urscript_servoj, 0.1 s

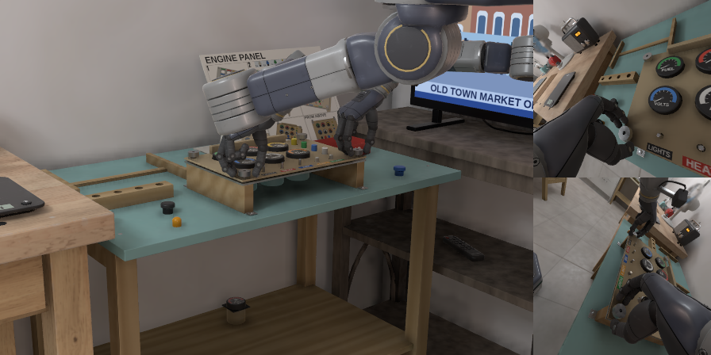R joints 37 75 -84 58 108 -70 -68, 575 -159 90, -1 0 -100, 15 99 0, 33, tips 15 23 124, 24 71 125, 6 70 125, -10 40 66, -21 39 59. L joints 26 70 -87 82 33 -95 97, 577 160 90, 0 0 -100, -72 -69 0, 32, tips 15 -23 124, 23 -70 126, 7 -70 126, -10 -40 66, -22 -39 59. Torso joints 572. Base. Camera -641 1024 500, 77 -58 -27, -60 -80 1
servoj([0.6460, 1.3010, -1.4728, 1.0182, 1.8865, -1.2218, -1.1806]) # right
rq_move(168) # right
set_thumb([0.015, 0.023, 0.124]) # right
set_index([0.024, 0.071, 0.125]) # right
set_middle([0.006, 0.070, 0.125]) # right
set_ring([-0.010, 0.040, 0.066]) # right
set_little([-0.021, 0.039, 0.059]) # right
servoj([0.4527, 1.2248, -1.5127, 1.4280, 0.5760, -1.6633, 1.6931]) # left
rq_move(170) # left
set_thumb([0.015, -0.023, 0.124]) # left
set_index([0.023, -0.070, 0.126]) # left
set_middle([0.007, -0.070, 0.126]) # left
set_ring([-0.010, -0.040, 0.066]) # left
set_little([-0.022, -0.039, 0.059]) # left
set_torso([0.572])
set_base([0.000, 0.000, 0.0000])

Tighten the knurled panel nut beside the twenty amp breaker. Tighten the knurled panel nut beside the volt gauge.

servoj([0.5166, 1.3244, -1.4327, 0.8083, 1.9409, -1.4413, -1.5195]) # right
rq_move(191) # right
set_thumb([0.015, 0.027, 0.124]) # right
set_index([0.024, 0.067, 0.125]) # right
set_middle([0.006, 0.065, 0.125]) # right
servoj([0.3426, 1.2257, -1.4629, 1.2996, 0.5978, -1.8110, 1.8889]) # left
rq_move(200) # left
set_thumb([0.015, -0.028, 0.124]) # left
set_index([0.023, -0.064, 0.126]) # left
set_middle([0.007, -0.064, 0.126]) # left
set_little([-0.021, -0.039, 0.060]) # left
set_base([0.000, 0.000, 0.0001])
